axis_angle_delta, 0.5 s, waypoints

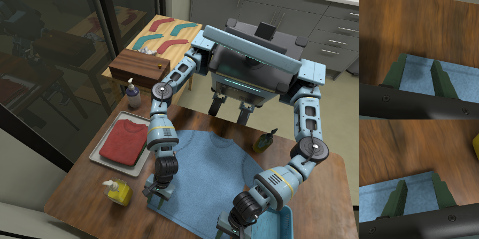R 777 -154 41, 52 -2 -85, -3 -100 1, 41. L 784 153 49, 54 -2 -84, -3 -100 0, 41. Base. Camera 871 -25 871, -53 -22 -82, -43 90 4

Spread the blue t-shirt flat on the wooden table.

right position: 0.2 0.1 -0.8; rotation: 0.90 0.43 0.10 0.1
left position: 0.1 0.1 -0.8; rotation: -0.55 0.79 0.28 0.1
base: 0.0 0.0 0.0
